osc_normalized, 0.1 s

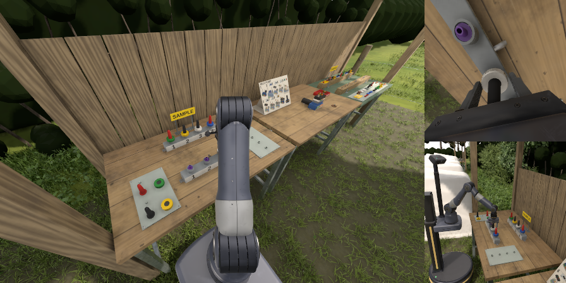R 501 -281 945, -1 0 -100, 98 -22 -1, 63. Base. Camera 11 107 1579, 62 -41 -67, -55 -84 0

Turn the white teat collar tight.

[-0.003, -0.003, 0.002, 0.001, 0.002, -0.091, 0.17, 0.000, 0.000, 0.000]
